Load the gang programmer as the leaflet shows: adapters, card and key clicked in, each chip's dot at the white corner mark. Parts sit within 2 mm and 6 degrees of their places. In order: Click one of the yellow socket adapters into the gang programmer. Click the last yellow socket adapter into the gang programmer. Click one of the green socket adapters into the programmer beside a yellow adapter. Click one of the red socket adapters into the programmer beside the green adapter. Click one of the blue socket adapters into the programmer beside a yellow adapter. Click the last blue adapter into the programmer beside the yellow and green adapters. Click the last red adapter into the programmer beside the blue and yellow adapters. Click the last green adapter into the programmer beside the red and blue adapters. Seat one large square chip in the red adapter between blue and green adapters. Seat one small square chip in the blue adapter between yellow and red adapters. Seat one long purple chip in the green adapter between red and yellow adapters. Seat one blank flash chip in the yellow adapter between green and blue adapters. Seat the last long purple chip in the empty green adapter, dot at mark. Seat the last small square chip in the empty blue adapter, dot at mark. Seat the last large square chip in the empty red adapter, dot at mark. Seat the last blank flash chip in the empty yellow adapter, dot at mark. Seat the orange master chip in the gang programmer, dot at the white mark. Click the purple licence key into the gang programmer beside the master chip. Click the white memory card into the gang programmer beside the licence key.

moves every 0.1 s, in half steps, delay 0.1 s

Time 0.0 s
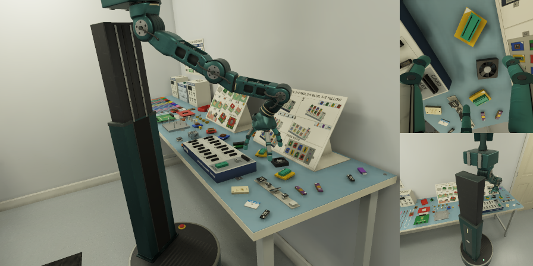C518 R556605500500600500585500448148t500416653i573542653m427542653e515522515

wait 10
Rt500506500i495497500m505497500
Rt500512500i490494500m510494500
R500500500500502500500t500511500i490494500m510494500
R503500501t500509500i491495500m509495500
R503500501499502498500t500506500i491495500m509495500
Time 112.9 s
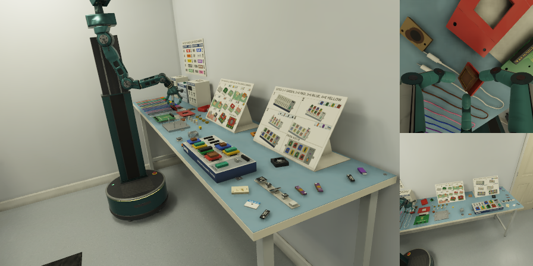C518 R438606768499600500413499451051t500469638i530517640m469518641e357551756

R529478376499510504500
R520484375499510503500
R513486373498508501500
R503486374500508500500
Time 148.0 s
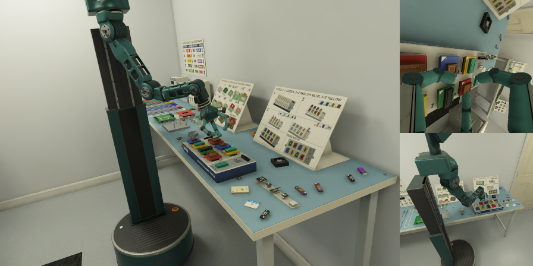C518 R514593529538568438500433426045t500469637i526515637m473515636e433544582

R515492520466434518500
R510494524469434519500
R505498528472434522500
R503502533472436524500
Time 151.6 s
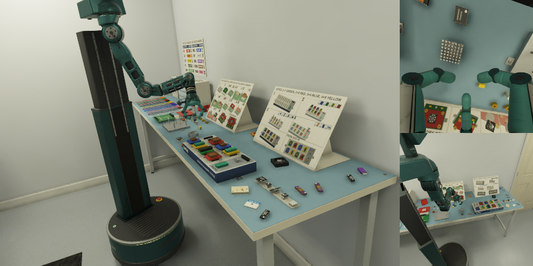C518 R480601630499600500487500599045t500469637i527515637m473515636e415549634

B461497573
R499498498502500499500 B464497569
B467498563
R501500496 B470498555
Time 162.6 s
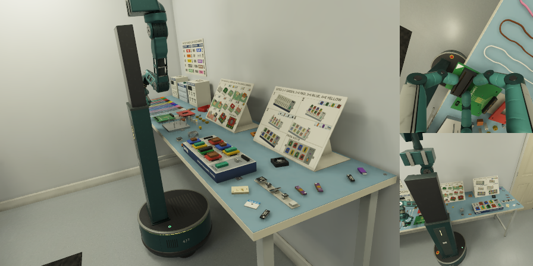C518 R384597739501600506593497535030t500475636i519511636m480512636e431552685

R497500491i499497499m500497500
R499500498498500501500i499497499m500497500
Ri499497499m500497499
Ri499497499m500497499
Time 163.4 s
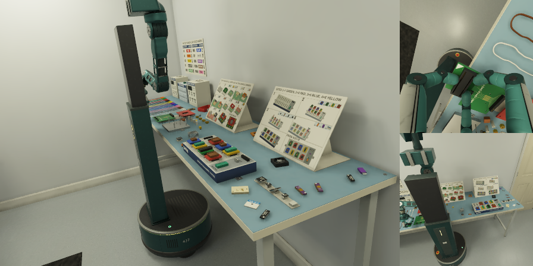C518 R383597736500600501594500534030t500475636i519511636m480512636e431552685

Ri499497499m500497499 B492500476
Ri499497499m500497499 B489500469
Ri499497499m500497499 B487500463
Ri499497499m500497499 B485501456
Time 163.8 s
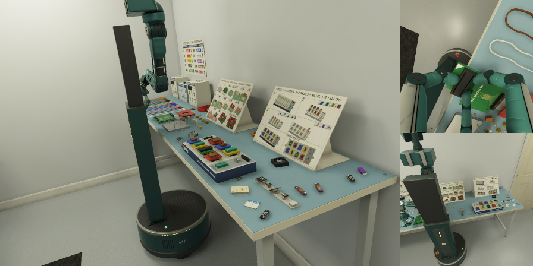C518 R385597737500600501596500527030t500475636i519511636m480512636e429552683

R502500499i499497499m500497499 B483501450
Ri499497499m500497499 B480501445
Ri499497498m500497499 B479501441
Ri499497499m500497500 B477501436
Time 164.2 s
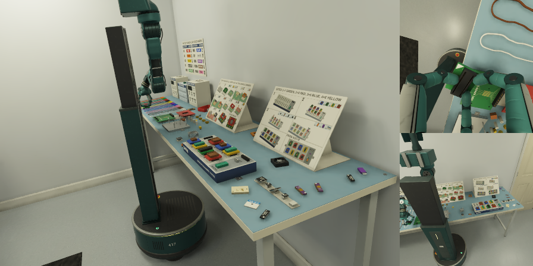C518 R390597740500600501599500512030t500475636i519511636m480512636e425552679

Ri499497499m500497500 B476502432
Ri499497499m500497499 B475502427
Ri499497499m500497499 B474502424
Ri499497499m500497499 B473502424
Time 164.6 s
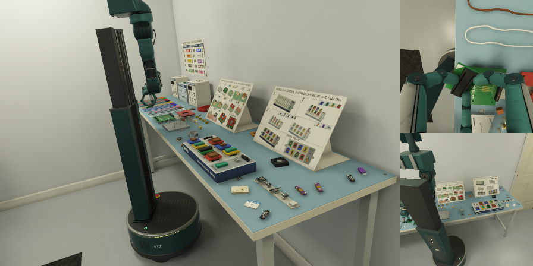C518 R397597742500600501600500491031t500475636i519511636m479512636e419552675

Ri499497499m500497499 B472502421
Ri499497499m500497499 B471502418
Ri499497499m500497499 B471502418
Ri499497499m500497499 B471502417
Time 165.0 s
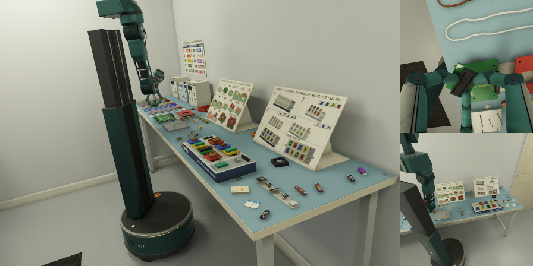C518 R405597743500600501594500467031t500475636i519511636m480512636e410552673

Ri499497499m500497499 B472503418
Ri499497499m500497499 B472503419
Ri499497499m500497500 B472502422
Ri499497499m500497500 B473502426
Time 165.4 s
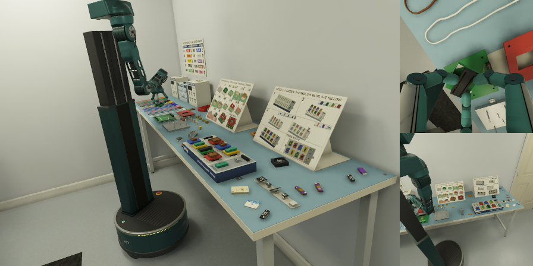C518 R414597741501600501583500444031t500475636i519511636m480512636e401552672

Ri499497499m500497500 B474502426
Ri499497499m500497499 B475502429
Ri499497499m500497499 B477502433
Ri499497499m500497499 B478502437
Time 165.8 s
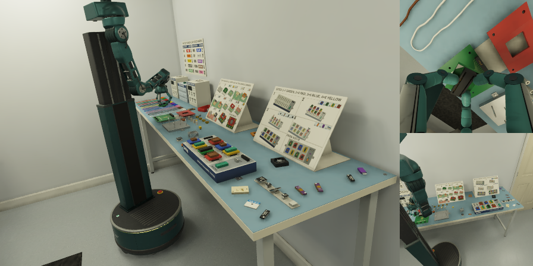C518 R421597738501600500568500427031t500475636i519511636m479512636e393552674

Ri499497499m500497499 B480502443
Ri499497499m500497499 B482502448
Ri499497499m500497499 B484502454
Ri499497499m500497499 B485502459
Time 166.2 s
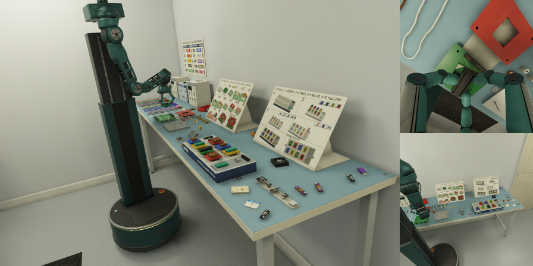C518 R427597734501600500553500415031t500475636i519511636m480512636e387552676

Ri499497499m500497499 B488501466
Ri499497499m500497499 B491501473
R500498500i499497499m500497499 B493501478
Ri499497499m500497499 B495501483
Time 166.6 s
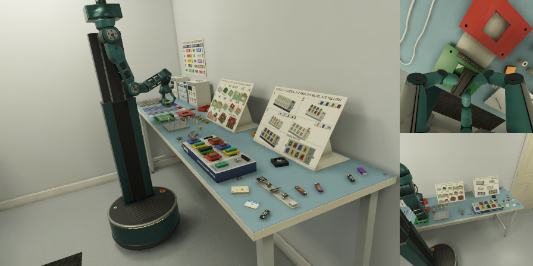C518 R429597732501600500544500410031t500475636i519511636m480512636e384552678

R500500500i499497499m500497499 B497501491
Ri499497499m500497499 B501501496
Ri499497499m500497499 B509501498
Ri499497499m500497499 B518501497
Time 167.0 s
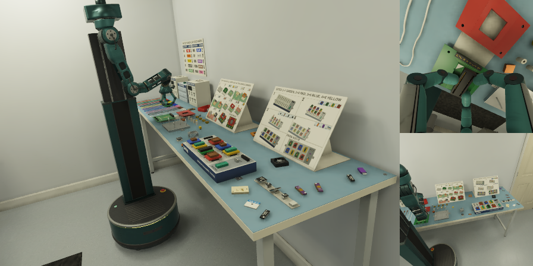C518 R430597731501600500541500409031t500475636i519511636m480512636e383552679

Ri499497499m500497500 B527501494
Ri499497499m500497500 B535500490
Ri499497499m500497500 B543500488
Ri499497499m500497499 B550500489
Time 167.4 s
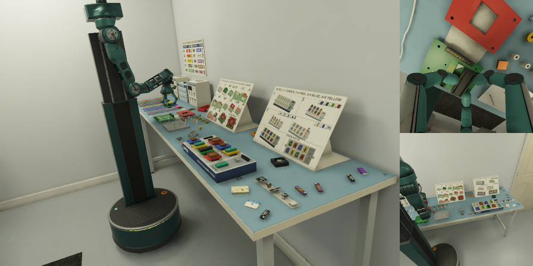C518 R434597722501600500542499409031t500475636i519511636m479512636e388552669

Ri499497499m500497499 B556499490
Ri499497499m500497499 B560499489
Ri499497499m500497499 B563499491
Ri499497499m500497499 B566499492
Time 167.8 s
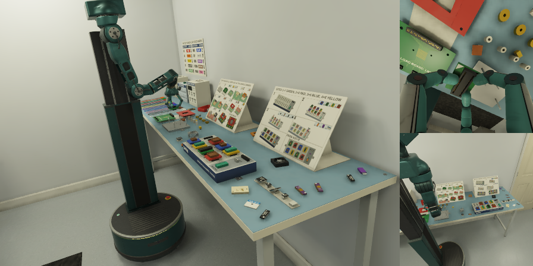C518 R445597699501600500541500409031t500475636i519511636m480512636e398552647

Ri499497499m500497499 B568498492
Ri499497499m500497499 B569498492
Ri499497499m500497499 B567498495
Ri499497499m500497499 B564498497
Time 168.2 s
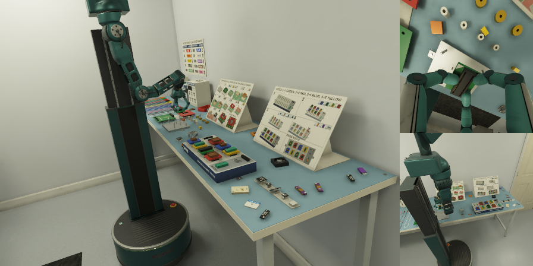C518 R459597670501600500539500408031t500475636i519511636m480512636e411552619

Ri499497499m500497499 B561499498
Ri499497499m500497499 B556499499
Ri499497499m500497499 B550499498
Ri499497499m500497499 B543499499
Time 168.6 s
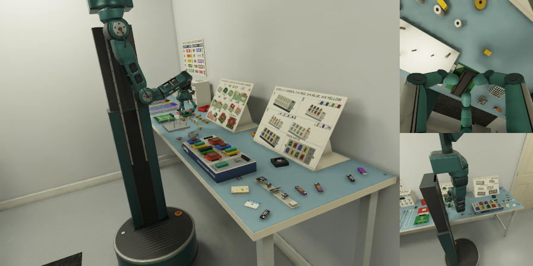C518 R470597644501600500538500408031t500475636i519511636m480512636e421552594

Ri499497499m500497499 B535499500
Ri499497499m500497500 B527499501
Ri499497499m500497500 B518499501
Ri499497499m500497499 B509499502
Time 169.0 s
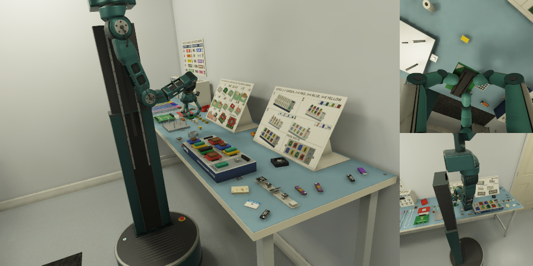C518 R477597629501600500537500407031t500475636i519511636m479512636e428552579

Ri499497499m500497499
Ri499497499m500497499
Ri499497499m500497499
Ri499497499m500497499
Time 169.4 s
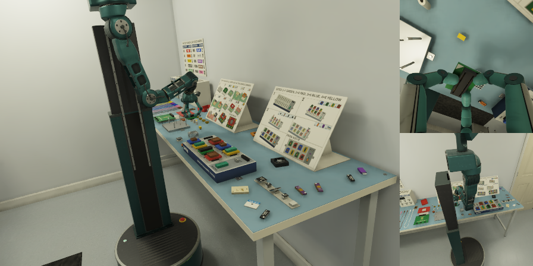C518 R477597628501600500538500407031t500475636i519511636m479512636e429552577

Ri499497499m500497499
Ri499497499m500497499
Ri499497499m500498499
Ri499497499m500498499
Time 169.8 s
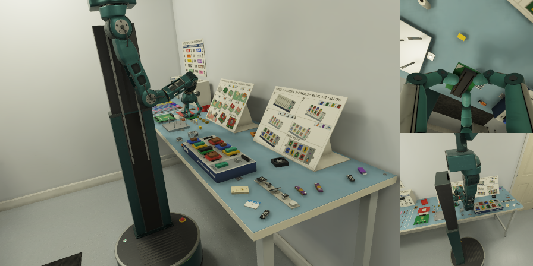C518 R477597627501600500538500407031t500475636i519511636m480512636e429552577

Ri499497499m500497500
Ri499497499m500497500 B500500500
Ri499497499m500497500 B504500499
Rt500503498i499497499m500497499 B513500498
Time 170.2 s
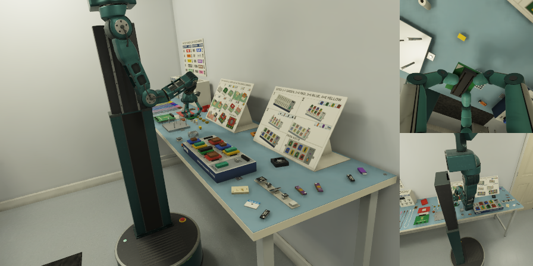C518 R477597628501600500538500407031t500475636i519511636m479512636e429552577

Ri499497499m500497499 B525500497
Ri499497499m500497499 B538500498
Ri499497499m500497499 B548500498
Ri499497499m500497499 B556500496
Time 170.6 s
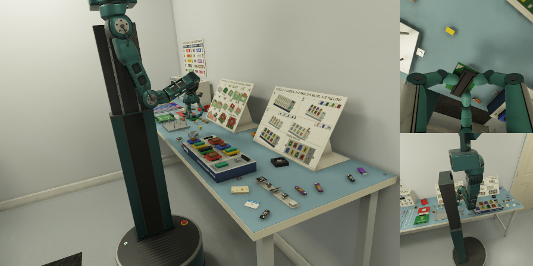C518 R482597618501600500536499407030t500475636i519511636m479512636e432552567

Ri499497499m500497499 B560500493
Ri499497499m500497499 B562500492
Ri499497499m500497499 B562500492
Ri499497499m500498500 B559500492
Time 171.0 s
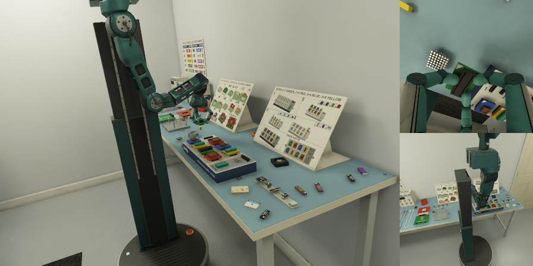C518 R493597591501600500534500406030t500475636i519511636m480512636e442552543

Ri499497499m500498500 B553500492
Ri499497499m500497500 B544500493
Ri499497499m500497499 B534500494
Ri499497499m500497499 B522500496
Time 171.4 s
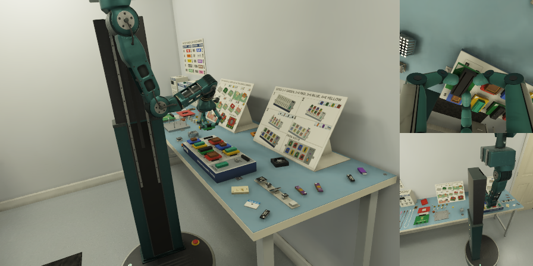C518 R502597566501600501532500405031t500475636i519511636m479512636e450552520

Ri499497499m500497499 B509500498
Ri499497499m500497499
Ri499497499m500497499
Ri499497499m500497499
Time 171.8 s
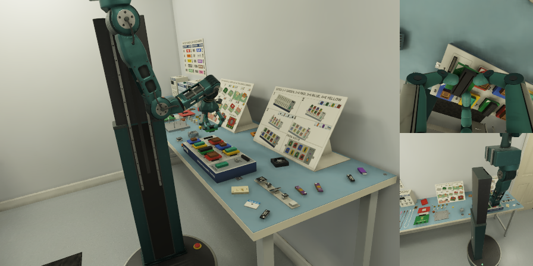C518 R504597561501600500531500405030t500475636i519511636m479512636e451552514

Ri499497499m500497499
Ri499497499m500497499
Ri499497499m500497499
Ri498497499m500497499
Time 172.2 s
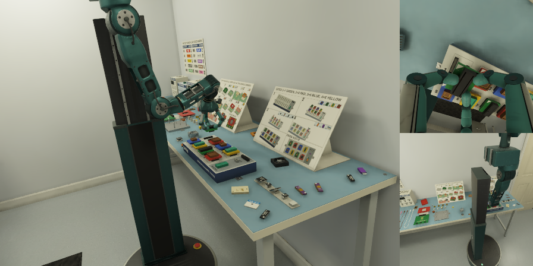C518 R504597561501600500531500405030t500475636i519511636m480512636e451552515

Ri498497499m500497499
Ri499497499m500497500
Rt500503499i499497498m500497499
Ri499497498m500497499
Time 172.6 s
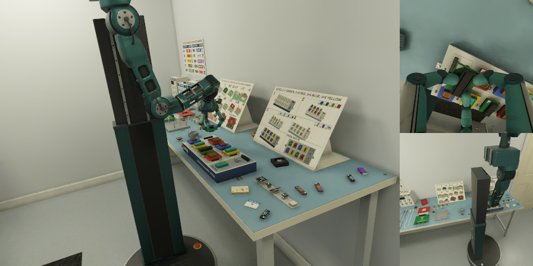C518 R504597561501600500531500405030t500475636i519511636m480512636e451552514

Ri499497498m500497499
R497500503500498500500i499497499m500497500
R494502508500496500500i499497499m500498500
R493510511500496500500i499497499m500497499
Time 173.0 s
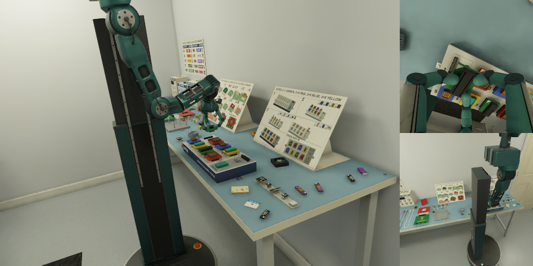C518 R504597561501600500532500405031t500475636i519511636m479512636e451552515

R491518511498496501500i499497499m500497499
R493526509498496501500i499497499m500497499
R496530506500496500500i499497499m500497499
R499528503i499497499m500497499
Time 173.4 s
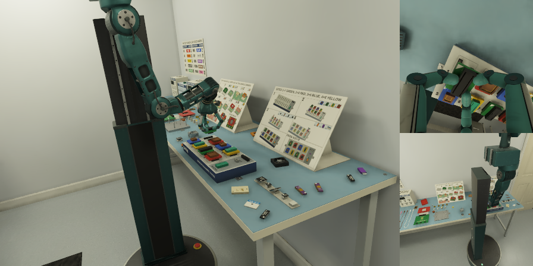C518 R502600564501600499535499406031t500475636i519511636m479512636e451552515

R500522500i499497499m500497499
R500512500i499497499m500497500
R500504500i499497499m500497500
Ri499497499m500497500
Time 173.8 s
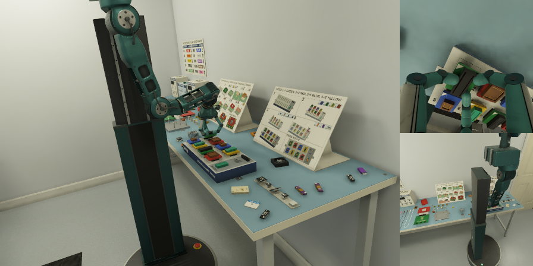C518 R502605564501600499536499407031t500475636i519511636m479512636e451552515

Ri499497499m500497499
Ri499497499m500497499
Ri499497499m500497499
Ri499497499m500497499
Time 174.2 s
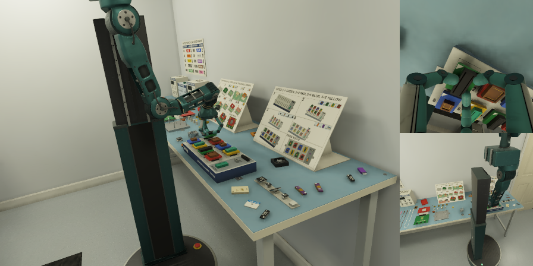C518 R502605564501600499536499407031t500475636i519511636m479512636e451552515

Ri499497499m500497499
Ri499497499m500497499
R499502498i499497499m500497499
R499504496i499497499m500497499
R499504496i499497499m500497499
R499504498i499497499m500497499
